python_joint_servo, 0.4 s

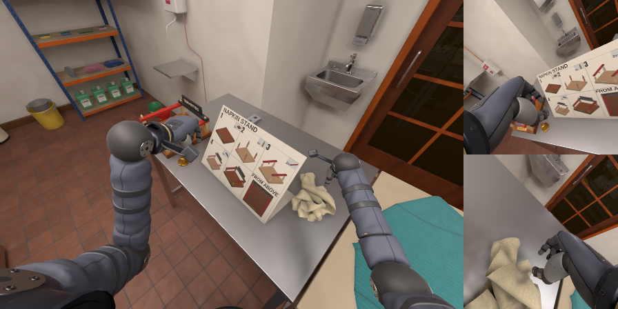R joints 38 12 -21 66 0 -69 38, 689 -253 66, 0 0 -100, 92 -39 0, 17, tips 14 24 124, 15 70 126, 6 44 74, -10 40 65, -22 40 58. L joints 23 13 1 139 17 -102 7, 494 216 327, 36 -4 -93, -92 12 -36, 8, tips 15 -31 125, 15 -63 125, 7 -43 74, -10 -40 66, -21 -39 60. Torso joints 794. Base. Head 14 45. Camera 129 20 688, 69 17 -71, 24 -97 0
right.servo_j([0.665, 0.216, -0.359, 1.147, -0.003, -1.210, 0.670])
right.gripper.move(0.017)
right.move_thumb(0.014, 0.024, 0.124)
right.move_index(0.015, 0.070, 0.126)
right.move_middle(0.006, 0.044, 0.074)
right.move_ring(-0.010, 0.040, 0.065)
right.move_little(-0.022, 0.040, 0.058)
left.servo_j([0.403, 0.228, 0.010, 2.431, 0.304, -1.785, 0.123])
left.gripper.move(0.008)
left.move_thumb(0.015, -0.031, 0.125)
left.move_index(0.015, -0.063, 0.125)
left.move_middle(0.007, -0.043, 0.074)
left.move_ring(-0.010, -0.040, 0.066)
left.move_little(-0.021, -0.039, 0.060)
torso.move(0.794)
base.move(0.000, 0.000, 0.000)
head.move(0.244, 0.784)

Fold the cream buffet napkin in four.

right.servo_j([0.662, 0.209, -0.367, 1.091, 0.007, -1.143, 0.647])
right.gripper.move(0.019)
right.move_thumb(0.016, 0.025, 0.124)
right.move_index(0.015, 0.071, 0.126)
right.move_ring(-0.010, 0.039, 0.065)
right.move_little(-0.021, 0.039, 0.060)
left.move_thumb(0.015, -0.030, 0.125)
left.move_index(0.015, -0.064, 0.126)
left.move_ring(-0.010, -0.041, 0.066)
